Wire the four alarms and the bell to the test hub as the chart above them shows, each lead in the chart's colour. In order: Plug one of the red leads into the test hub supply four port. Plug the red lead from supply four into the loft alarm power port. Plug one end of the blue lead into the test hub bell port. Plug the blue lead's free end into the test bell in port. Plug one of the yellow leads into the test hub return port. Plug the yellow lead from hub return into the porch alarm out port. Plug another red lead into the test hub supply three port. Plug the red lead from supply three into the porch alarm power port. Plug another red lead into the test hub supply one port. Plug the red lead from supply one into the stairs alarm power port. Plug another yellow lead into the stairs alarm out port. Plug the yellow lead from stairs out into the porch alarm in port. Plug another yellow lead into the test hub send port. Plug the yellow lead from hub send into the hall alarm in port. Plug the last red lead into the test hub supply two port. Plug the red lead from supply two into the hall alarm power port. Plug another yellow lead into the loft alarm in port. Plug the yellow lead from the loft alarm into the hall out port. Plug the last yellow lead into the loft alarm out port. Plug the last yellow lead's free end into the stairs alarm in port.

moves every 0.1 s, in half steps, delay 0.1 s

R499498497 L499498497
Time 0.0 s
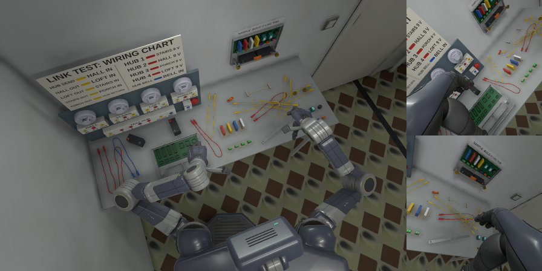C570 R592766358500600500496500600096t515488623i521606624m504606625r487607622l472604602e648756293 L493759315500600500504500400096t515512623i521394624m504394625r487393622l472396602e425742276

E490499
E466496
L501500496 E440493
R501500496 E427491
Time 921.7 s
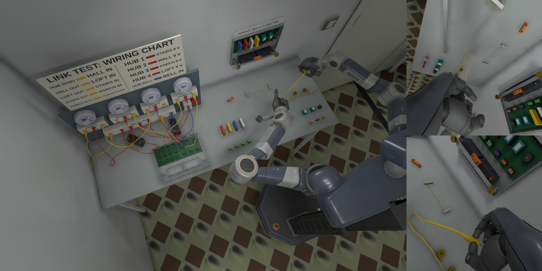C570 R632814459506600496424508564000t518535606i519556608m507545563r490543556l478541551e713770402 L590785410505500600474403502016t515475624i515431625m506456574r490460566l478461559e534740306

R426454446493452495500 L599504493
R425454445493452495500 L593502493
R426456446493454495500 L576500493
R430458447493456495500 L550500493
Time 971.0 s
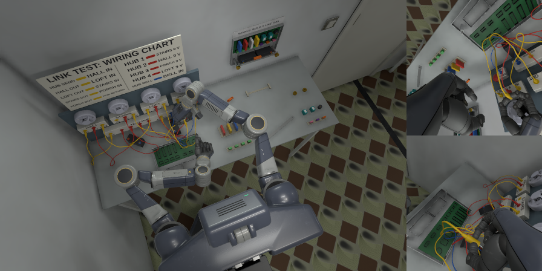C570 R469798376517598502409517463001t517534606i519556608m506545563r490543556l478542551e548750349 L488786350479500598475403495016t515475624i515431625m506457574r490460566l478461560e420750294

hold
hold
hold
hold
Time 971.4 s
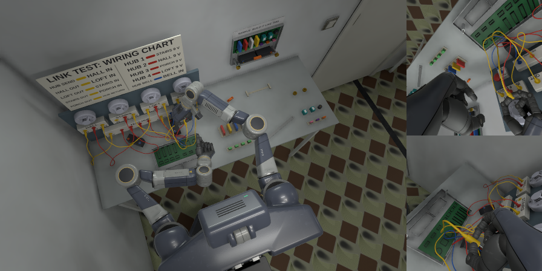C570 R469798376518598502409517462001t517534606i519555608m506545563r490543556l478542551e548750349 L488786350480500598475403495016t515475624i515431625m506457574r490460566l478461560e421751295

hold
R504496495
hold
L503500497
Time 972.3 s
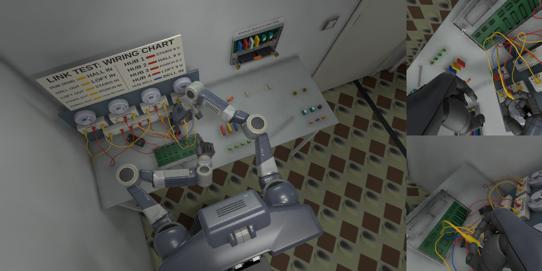C570 R469798376518598502409517462001t517534606i519555608m506545563r490543556l478542551e549750349 L488786350480500598475403495016t515475624i515431625m506457574r490460566l478461560e421751295

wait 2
L495506507502498501500
L490514520504494501500
L483524536508490501500
L476534549510486502500
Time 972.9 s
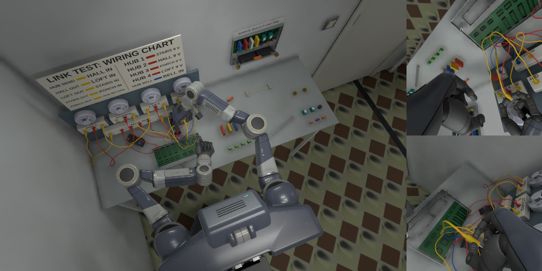C570 R469798375518598502409517462001t517534606i519555608m506545563r490543556l478542551e549750349 L487788353476498597476403492016t515475624i515431625m506457574r490460566l478461560e421753295

L470534548508488501500
L466528540508490501500
L462518526
L460512514502498501500
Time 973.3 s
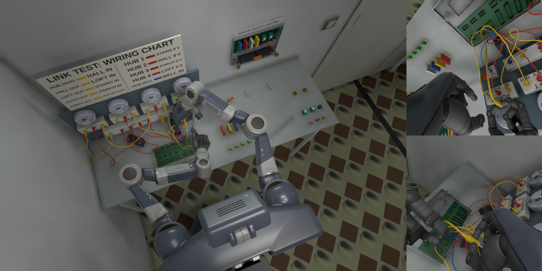C570 R469798376518598502409517462001t517534606i519556608m506545563r490543556l478542551e549750349 L479795364468491594478404483016t515475624i515431625m506457574r490460566l478461560e420757294

L465504512
L477502514
L488498513e495488496
L496498509e498488499
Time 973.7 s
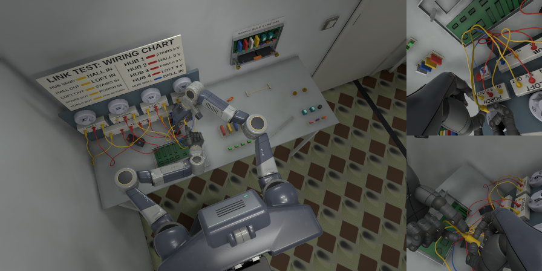C570 R469797375518598502409517462001t517534606i519556608m506545563r490543556l478542551e549750349 L473796367468491594478404483016t515475624i515431625m506457574r490460566l478461560e417757291

L500498504e502496501
Le500500500
hold
hold
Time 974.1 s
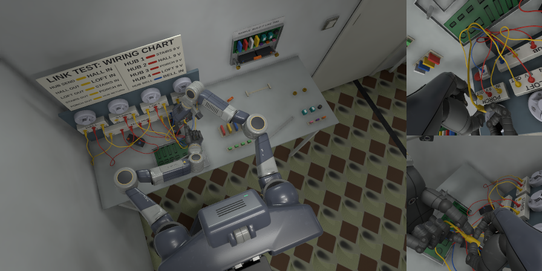C570 R469798375518598502409517462001t517534606i519556608m506545563r490543556l478542551e549750349 L472796368468491594478404483016t515475624i515431625m506457574r490460566l478461560e417756291

Lt500495500i500504500
hold
Li500504500
Lt500496500i500504500
Lt500496500i500504500
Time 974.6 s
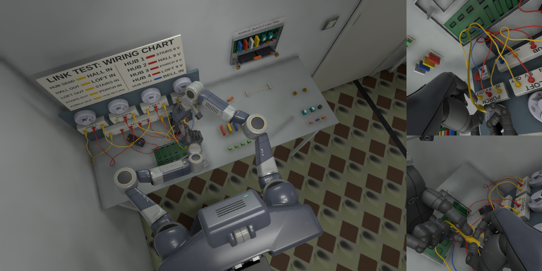C570 R469798376518598502409517462001t517534606i519556608m506545563r490543556l478542551e549750349 L472796368468491594478404483010t515470624i516435625m506457574r490460566l478461560e417756291

Li500504500
Lt500496500i500505500
Lt500496500i500505500
Lt500496500i501505500
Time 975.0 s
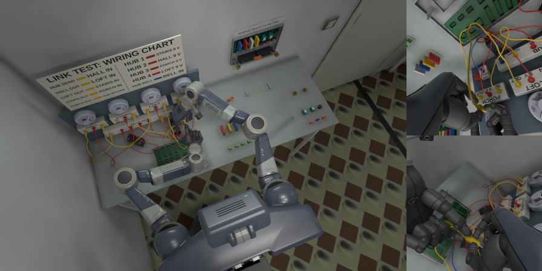C570 R469798376518598502409517462001t517534606i519556608m506545563r490543556l478542551e549750349 L472796368468491594478404483002t515465624i516440625m506457574r490460566l478461560e417756291

Lt500496500i501505500
Lt500496500i501505500
Lt500499499i500502499
Lt501493498i501508498m500500499r500500499l501499499
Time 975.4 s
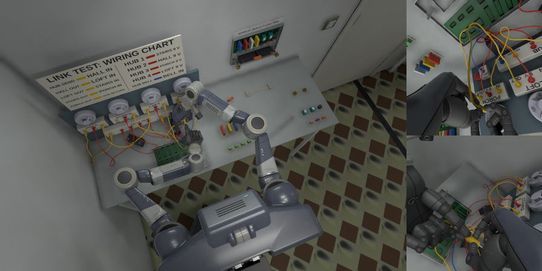C570 R469798376518598502409517463001t517534606i519556608m506545563r490543556l478542551e549750349 L472796368468491594478404483000t515463625i516444626m506457574r490460566l478461560e417756291

Lt501490497i502510497m500500497r500500497l501500497
hold
Lm500500497r500500497l501500497
Lm500500497r500500497l501500497
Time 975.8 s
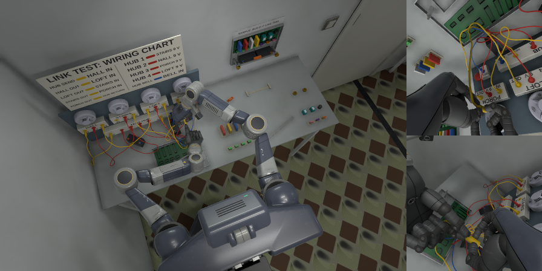C570 R469797376518598502409517462001t517534606i519556608m506545563r490543556l478542551e549750349 L472796368468491594478404483000t515462624i517444626m506457572r490460564l479461557e417756291

Lm500500497
Lm500500497r500500497l500500498
hold
Lm500500497r500499497l500499498
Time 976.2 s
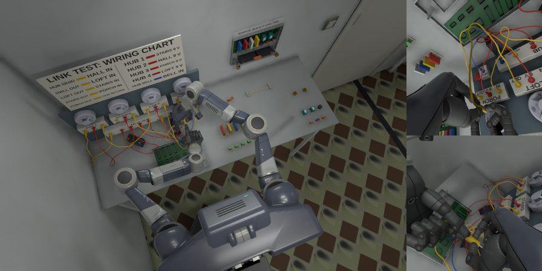C570 R469797376518598502409517462001t517534606i519556608m506545563r490543556l478542551e549750349 L472796368468491594478404483000t515462624i517444626m506457567r490460560l479461554e417756291

hold
hold
Rt500502499i500497499 Lm500499498r500499499l500499499
Rt501500500i500499500
Rt500498500i500501500
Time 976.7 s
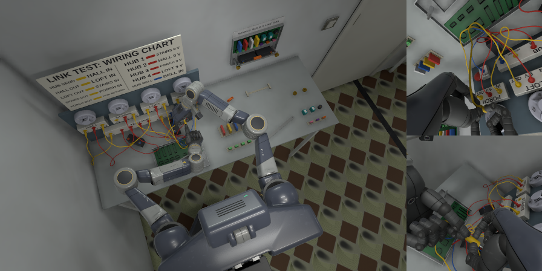C570 R469797376518598502409517462001t517534606i519556608m506545563r490543556l478542551e549750349 L472796368468491594478404483000t515462624i517444626m506456564r490459558l479459552e417756291

Rt500497501i500503500 Lr499499499
Rt500496500i500504499
Rt500492500i499510500m500499503r500499502l500499501
Rm500499507r500496504l500499503
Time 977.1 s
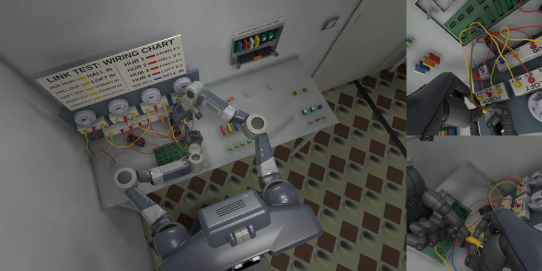C570 R469798375518598502409517462007t518531607i518559608m506545563r490543556l478542551e549750349 L472796368468491594478404483000t515461624i517444626m506455564r490458557l478459552e417756291

Rt500497500i499506500m500498507r500499505l500499503
Rt500501500m500499507r500499503l501498506
Rm500500505r500501505l501499504
R500494500l500500503
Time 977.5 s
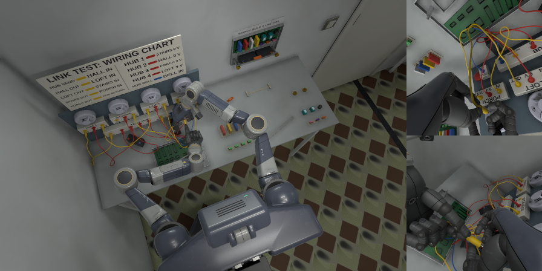C570 R469798376518598502409517462014t518526607i517567608m506543571r490541561l478539556e549750349 L472796368468491594478404483000t515461624i517444626m506455564r490458557l478459552e417756291

R499488504l500500502
R497474514m500500501r500500502
R492458525
R492454525r500499501l501500501 L493500495
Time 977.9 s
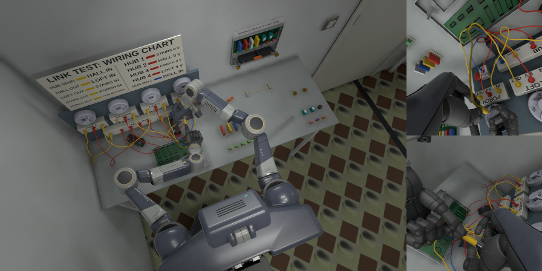C570 R468794378517598502409517463013t517527606i517567608m506543574r490541565l478539559e543747347 L472796368468491594478404483000t515461624i517444626m506455564r490458557l478459552e417756291

R493460517r500499501 L479504494499500502500
R496472509 L458508487497500503500
L432512481496498505500
L414516478495498507500
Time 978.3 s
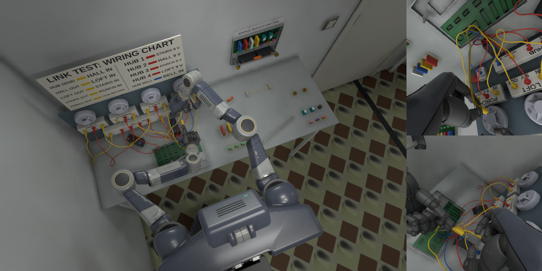C570 R466786383517598502409517462013t517527606i517567608m506543574r490540566l479539559e536744344 L467797367468491594479403484000t515461624i517444626m506455564r490458557l478459552e413755288

L406518477494498509500
L402520476494496509500
L404520476495498507500
L404520476493498506500
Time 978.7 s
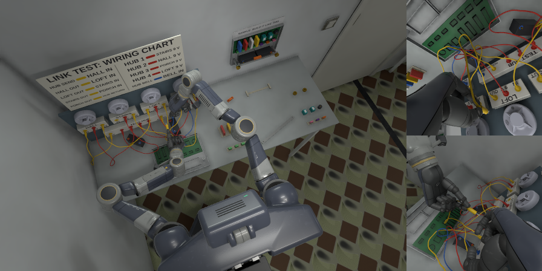C570 R466786383518598502409517462013t517527606i517567608m506543574r490540566l479539560e536744344 L443802362466493594486402488000t515461624i517444626m506455564r490458557l478459552e401753269

L402520476493496508500
L404518476494496509500
L404518476494498509500
L402518476494498509500e492476451
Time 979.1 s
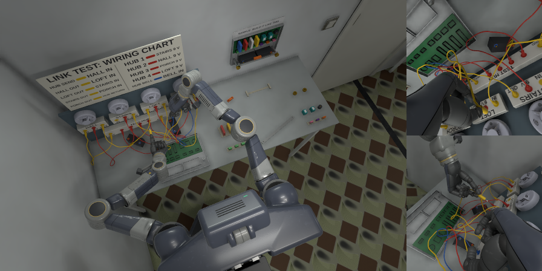C570 R466786383518598502409517462013t517527606i517567608m506543574r490540566l479539560e536744344 L421807357464496593492401492000t515461624i517444626m506455564r490458557l478459552e396749254

L404518476495498507500e494476457
L406518477493498506500e496484462
L406520477493498506500e499488471
L416518490495498507500e500490489
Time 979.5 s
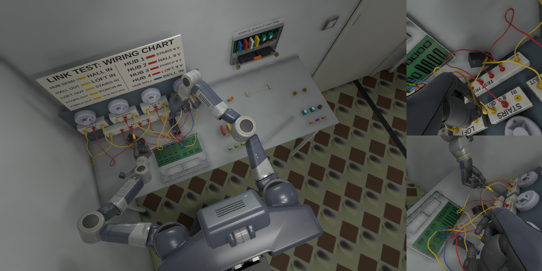C570 R466786383518598502409517462013t517527606i517567608m506543574r490540566l479539560e536744344 L399811352463498593497400497000t515461624i517444626m506455564r490458557l478459552e395745244

L430514508496498505500e503494514
L449512529497498503500
L468510547
R505498498 L479508558
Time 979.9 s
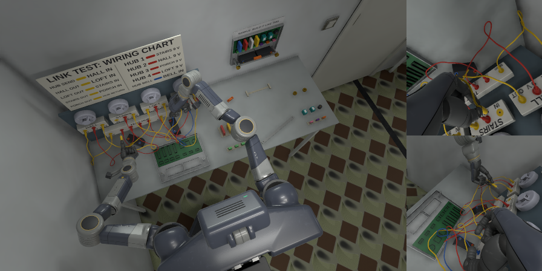C570 R466786382518598502409517462013t517527606i517567608m506543574r490540566l479539560e536744344 L385815356462499593500400499000t515461624i517444626m506455564r490458557l478459552e395744250

L481508557
L486504546
L490502530
L496500516
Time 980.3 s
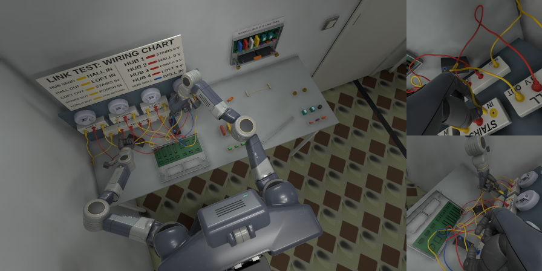C570 R466786383518598502409517462013t517527606i517567608m506543574r490540566l479539560e536744344 L380817368462499592500400499000t515461624i517444626m506455564r490458557l478459552e398744260

hold
hold
hold
L503498499
R506500496
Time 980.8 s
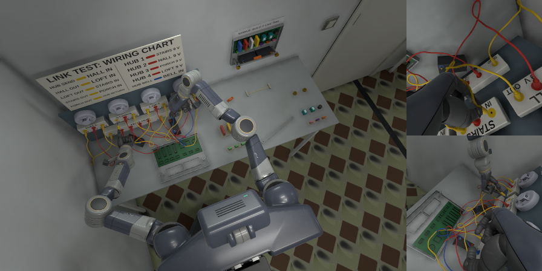C570 R466786383518598502409517462013t517527606i517567608m506543574r490540566l479539560e536744344 L379817369462499592500400499000t515461624i517444626m506455564r490458557l478459552e398744261

hold
R508500497
hold
hold
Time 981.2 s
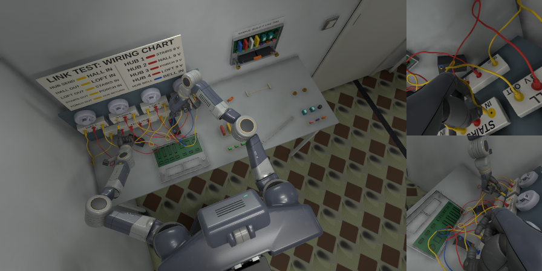C570 R467786383518598502409517462013t517527606i517567608m506543574r490540566l479539560e537744344 L379817369462499592500400499000t515461624i517444626m506455564r490458557l478459552e398744261

hold
L501498503498498499500
L501498507494496498500
L500498515490494498500e527468550
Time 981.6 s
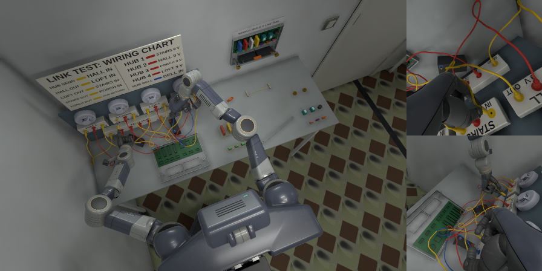C570 R467786383518598502409517462013t517527606i517567608m506543574r490540566l479539560e537744344 L379817370461501592499400501000t515461624i517444626m506455564r490458557l478459552e400742264

L499496519490492498500
L500494517494494498500
R504498495 L499494513496496499500e521486532
L498498510e513500522
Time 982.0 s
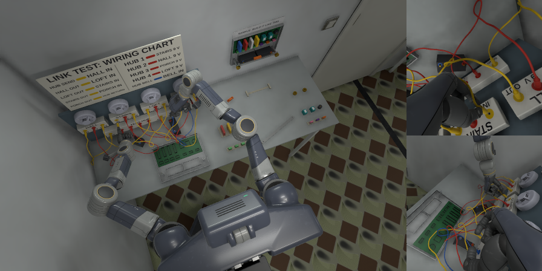C570 R467786383518598502409517462013t517527606i517567608m506543574r490540566l479539560e537744344 L378817374457507590498400506000t515461624i517444626m506455564r490458557l478459552e405736272

L499498508e507504514
L500500504e501510507
L501498503e500510504
Le502504505
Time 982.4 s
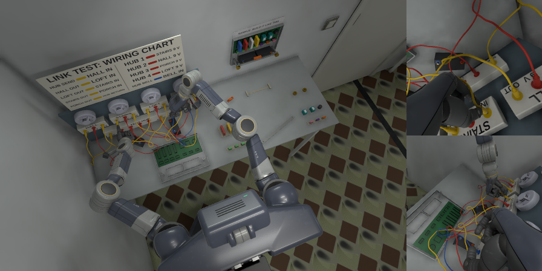C570 R467786382518598502409517462013t517527606i517567608m506543574r490540566l479539560e537744344 L377817376456507590497400507000t515461624i517444626m506455564r490458557l478459552e405738273

hold
hold
hold
L503500503e502506505
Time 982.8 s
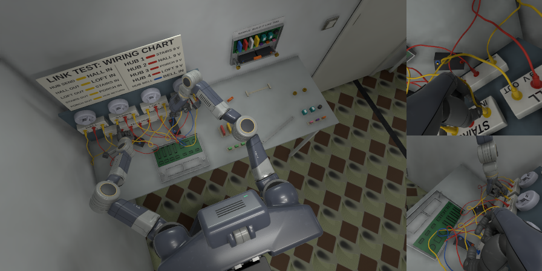C570 R467786382518598502409517462013t517527606i517567608m506543574r490540566l479539560e537744344 L377817376456507590497400507000t515461624i517444626m506455564r490458557l478459552e405738273

L501498507e501510507
L499498513e503512510
L498496516e504514512
L497498518e507512516
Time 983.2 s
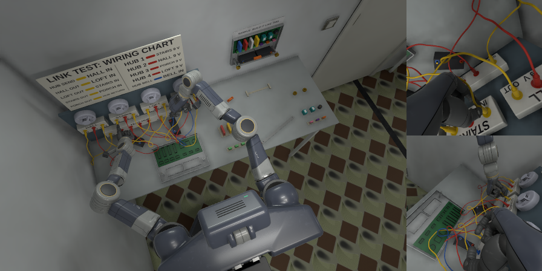C570 R467786382518598502409517462013t517527606i517567608m506543574r490540566l479539560e537744344 L377817377456508590497400507000t515461624i517444626m506455564r490458557l478459552e405740274

L496496520e507512516
L497496523e506514513
L498498521e503516510
hold
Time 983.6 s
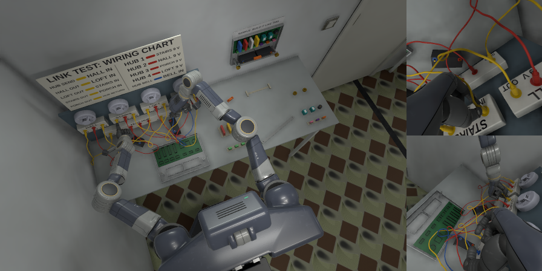C570 R467786382518598502409517462013t517527606i517567608m506543574r490540566l479539560e536744344 L376817379456508590497400507000t515461624i517444626m506455564r490458557l478459552e405741275

R501502503
hold
hold
L501498507
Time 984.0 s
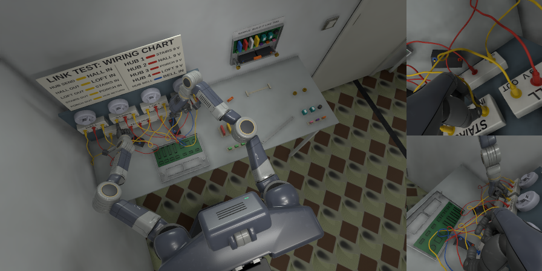C570 R467786382518598502409517462013t517527606i517567608m506543574r490540566l479539560e536744344 L376817379456508589497400507000t515461624i517444626m506455564r490458557l478459552e405742275

L503498499i500510497m500500501r500500501l500500501e491512490
L503498497e491510485
L504498495e492512488
hold
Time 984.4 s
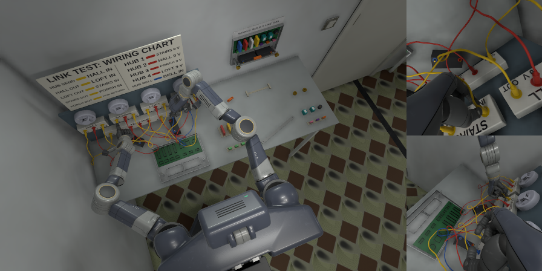C570 R467787383518598502409517463013t517527606i517567608m506543574r490540566l479539560e536744344 L376817379456508590497400507000t515462624i516445626m506455564r490458558l478459552e404743272

Lt501491497i502510496m500500499r500499499l500500499
hold
hold
hold
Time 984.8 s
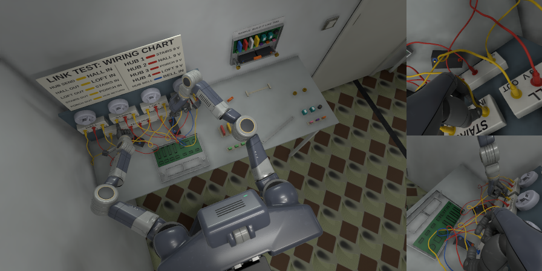C570 R467786383518598502409517462013t517527606i517567608m506543574r490540566l479539560e537744344 L376817378457507590497400507000t515461624i516444626m506455564r490457557l478459552e403744271

hold
L506496496
hold
hold
hold
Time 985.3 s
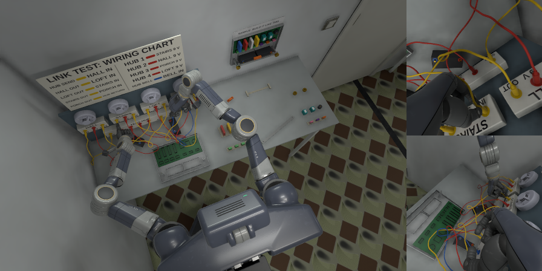C570 R466786383518598502409517462013t517527606i517567608m506543574r490540566l479539560e537744344 L376817378457507590497400507000t515461624i516444626m506455564r490457557l478459552e403744271

Rt499492501i499508500 Lt501493498i501509497m500500501
Rt499491501 Lt501501499i500500499m500501504r500500502l501500502
Lt500510500i499491499r500502506l501501503
Rt500497499 Lt500513500i499488499m500501508r500501505l501502506
Rt500499499 Lt500512501i499487500
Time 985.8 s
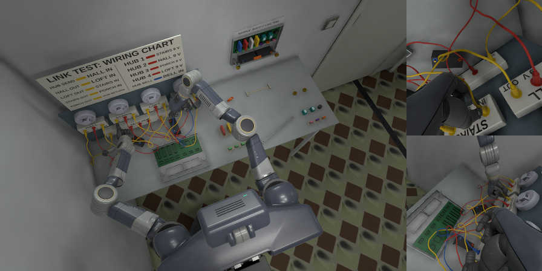C570 R466786383518598502409517462025t517519607i516575608m506543574r490540566l479539560e537744344 L377817378457507590497400507000t515464624i516442625m506456567r490458559l478459553e403744271

Lt500506500i499490500m500500505r500500502l500501504
Li499494500r500500502
Lm500500501r500500502
R512500496 L507500494r500500502
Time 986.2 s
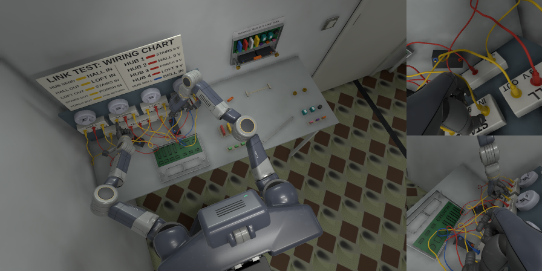C570 R467786383518598502409517462026t517518606i516575608m506543574r490540566l479539560e537744344 L377817378457507590497400507017t515474624i515428625m507457574r490459564l478461559e403744271

R527498496 L512498487i500501500e495508491
R550498499 L518498477r500501501e487514478
R578498499 L527496466i500502500r500501501e483514467
R597498500 L533492455i500502500e483504461
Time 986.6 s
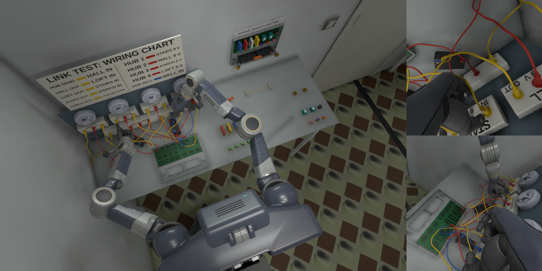C570 R472786383518598502409517462026t517518606i516575608m506543574r490540566l479539560e544744347 L378817376457507590497400507017t515475624i515429625m507457574r490459565l478461559e401745268

R605498501e601502513 L541486446i500503500e484498455
R607498502e595500504 L538480438
R607498502e592504496 L528474430
R603498501e583506492 L514468422
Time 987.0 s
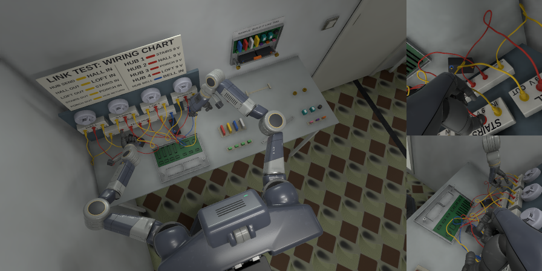C570 R497786384517598503409517463026t517518606i516575608m506543574r490540566l479539560e574745350 L387814362456508590497400507016t515475624i515431625m507457574r490460566l478461559e396743253

R597498500e574506489 L502462415
R582498501e556504488 L493462411
R556498499 L487462409e504474405
R530498499 L486462412e508488395
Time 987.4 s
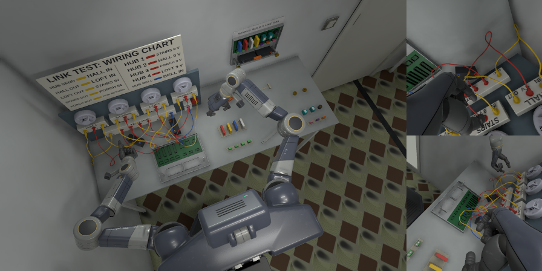C570 R516786384517598502409517463026t517518606i516575608m506543574r490540566l479539560e588746347 L387806343457507590498400507016t515475624i515431625m507457574r490460566l478461559e396736233

L484464416e515490403
R503500499 L486470432e518494423
L493478454e515498448
L497486475e509496473
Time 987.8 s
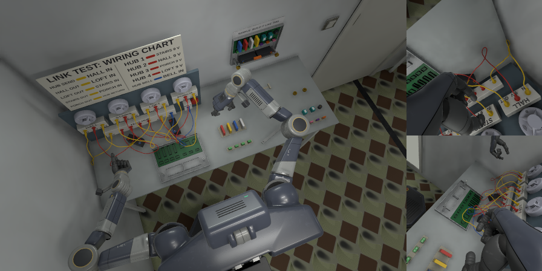C570 R518786384517598502409517462026t517518606i516575608m506543574r490540566l479539560e589746347 L384799327457507590497400507016t515475624i515431625m507457574r490460566l478461559e400734215

L500494489
hold
hold
hold
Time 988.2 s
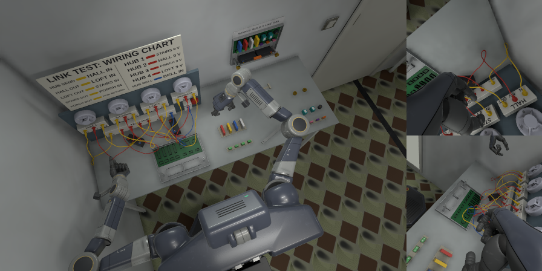C570 R518786384518598502409517462026t517518606i516575608m506543574r490540566l479539560e588746347 L383798325457507590498400507016t515475624i515431625m507457574r490460566l478461559e400733214

L503498499
hold
R501496498
hold
hold
